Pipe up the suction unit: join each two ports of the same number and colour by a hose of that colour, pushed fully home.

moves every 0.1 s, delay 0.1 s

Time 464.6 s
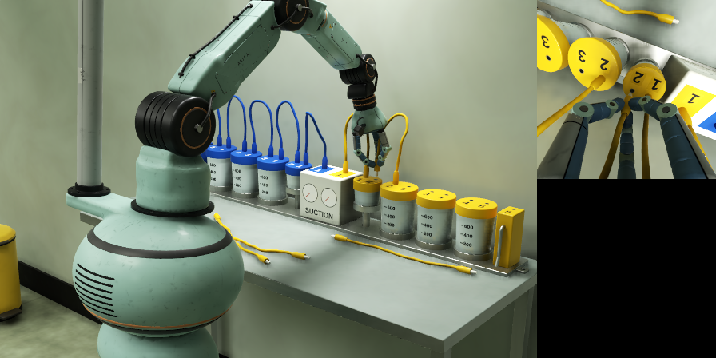C515 R571619731524597503442512581008t500488644i510506645m490507645e505518671

hold
R500499500
hold
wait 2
R499502498
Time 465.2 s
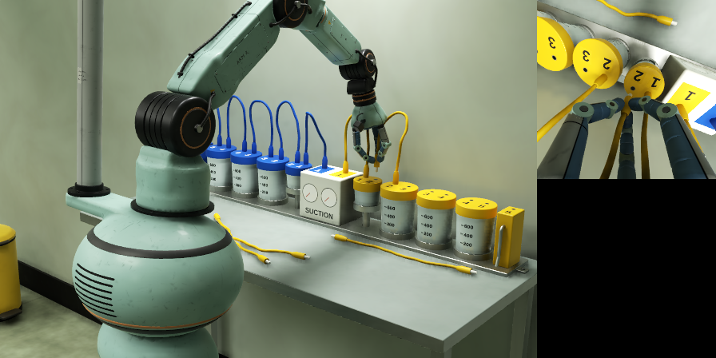C515 R571618731524597503442512581008t500488644i510506645m490507645e504518670

R497505497500501501500
R496506496
R497506496
R499506499
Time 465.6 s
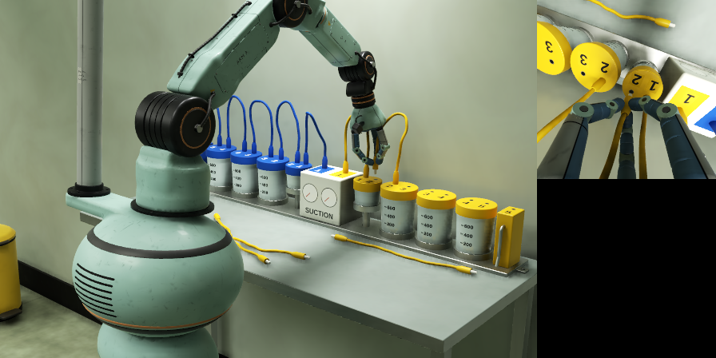C515 R570620729523597503443511581008t500488644i510506645m490507645e504517670

R502506502
R503507504
R503506504
R502506503
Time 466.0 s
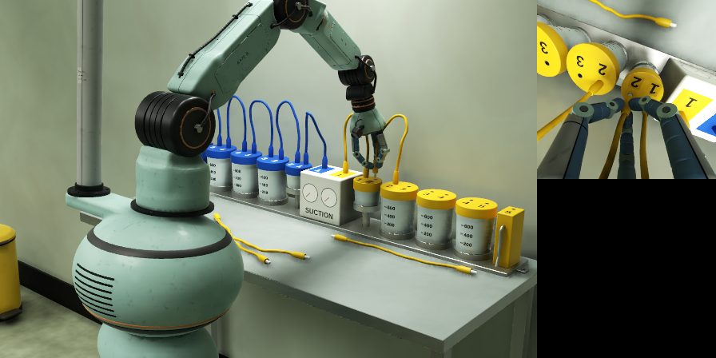C515 R570622730523597503443511581008t500488644i510506645m490507645e505520671

R502505503
hold
hold
hold
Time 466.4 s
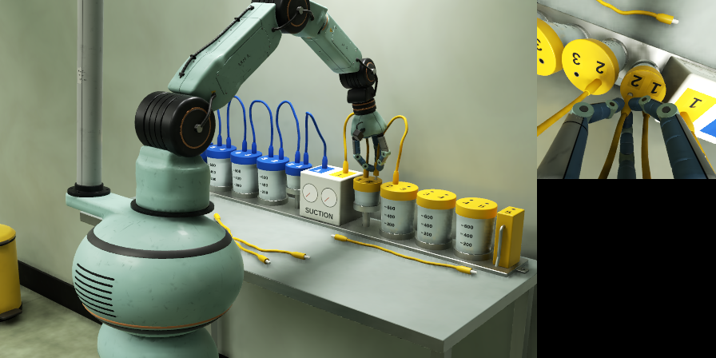C515 R571624731523597503443511581008t500488644i510506645m490507645e506521672

R500503500
R500505500
R500505500
R500505499
hold
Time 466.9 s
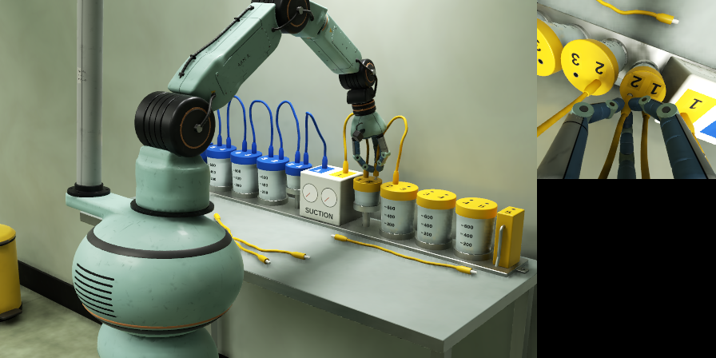C515 R571624731523597503443511581008t500488644i510506645m490507645e506521672

R500505500
hold
hold
R500506500
R501509500
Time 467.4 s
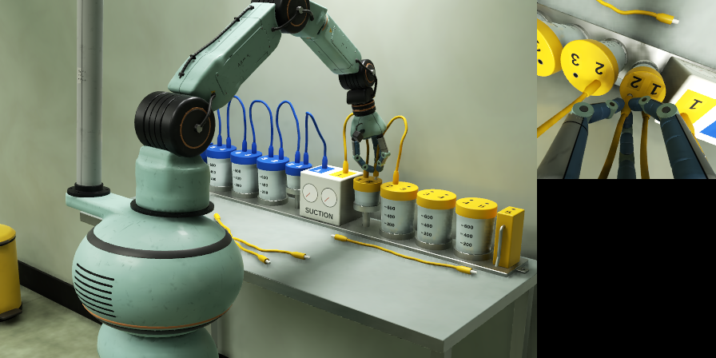C515 R571624731524597504443511581008t500488644i510506645m489507645e506521672

R501512500
R501513500
R501513500
R502514500
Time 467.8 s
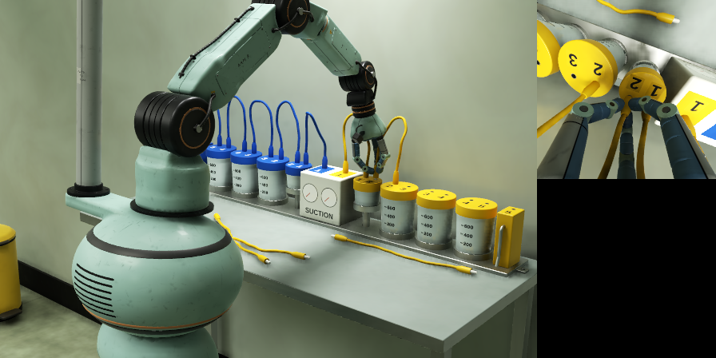C515 R571625731524597504443511581008t500488644i510506644m489506645e506522672

R502515500
R502516500
R502516500
R502517500
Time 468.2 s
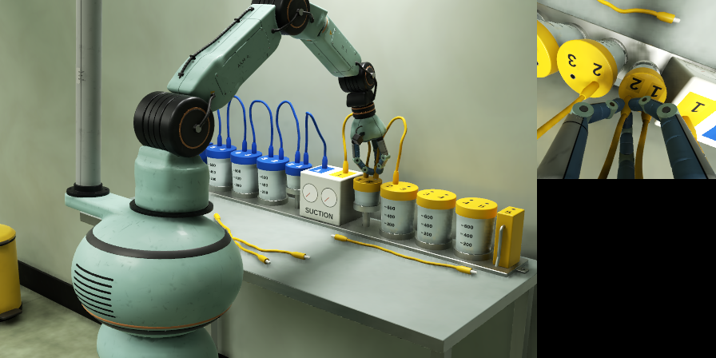C515 R571626731524597504443511581008t500489644i510506644m489506645e507522673

R502515500
R501515500
hold
hold
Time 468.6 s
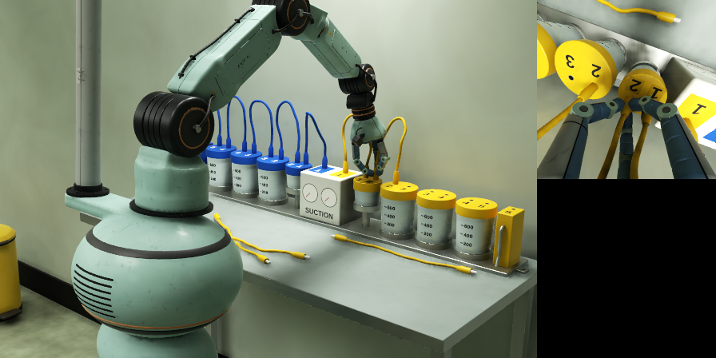C515 R571627731524597504443510581008t500488644i510506644m489506645e507522673

R502507500t500519489i477486483m524486483
R502500500t500501500i499500500m501500500
R502499500t500498500i501501500m499501500
R501499500t500496500i503501500m497501500
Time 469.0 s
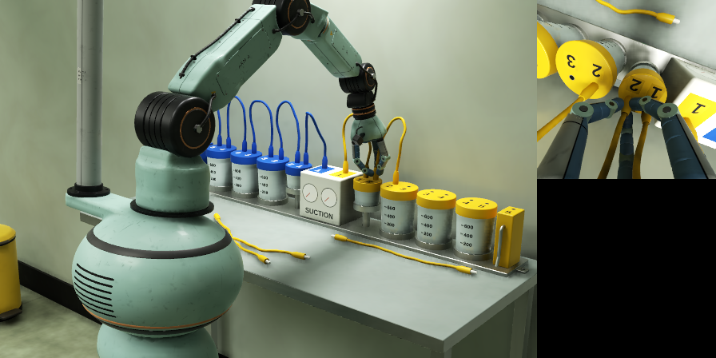C515 R571626731523597504443511581012t500487645i512508646m488508646e506522672

R500496500500502500500t500489500i509505500m490505500
R499491500500506500500t500480501i518510500m482509500
R497484500500509500500t500484502i516509501m485508501
R496477500499511500500t500491501i510505501m491505501
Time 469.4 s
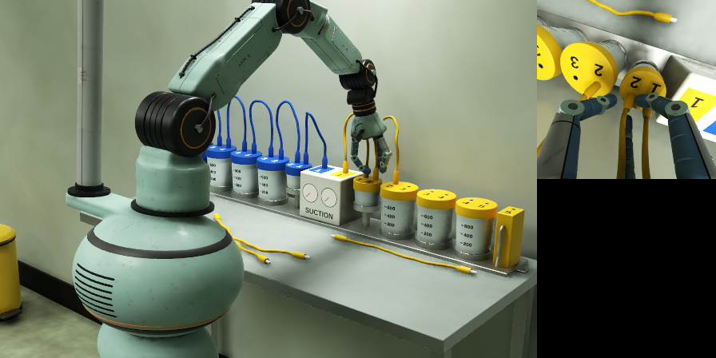C515 R570622731523597502449510585044t500469646i526515646m474515646e505520672

R495468500499514500500
R495458500500515500500t500499500
R497451500500511500500
R499449500499505500500
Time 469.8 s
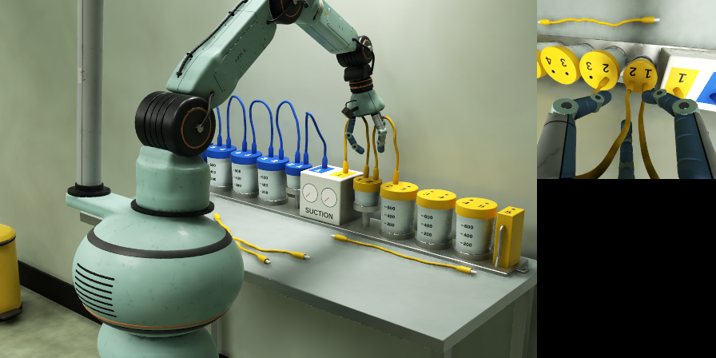C515 R569604731523597497466511594051t500467646i529517647m471516646e501514669

R499447499
R496449496
R486460485500500500500
R475474473
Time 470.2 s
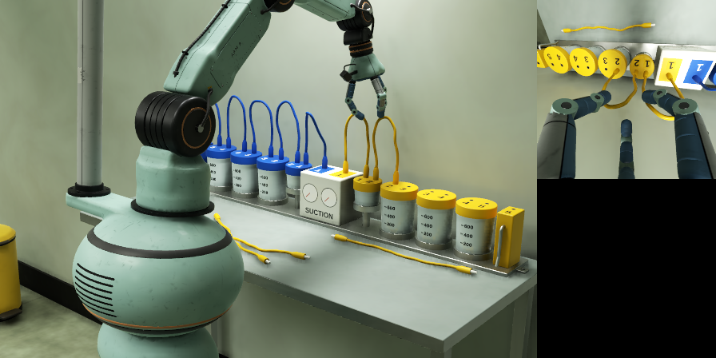C515 R566583728523597497467511594051t500467646i529517647m471517646e496506664

R465490468500499500500
R459505472499497501500
R457518486498495503500
R457527499498493504500
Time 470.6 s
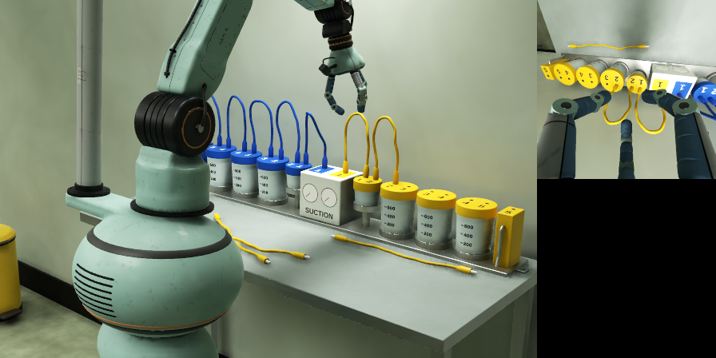C515 R549584717523597497463511592051t500467646i529517647m471517646e485494654

R457531505499492504500
R456532506499492503500
R457531505499492503500
R456532505499492504500
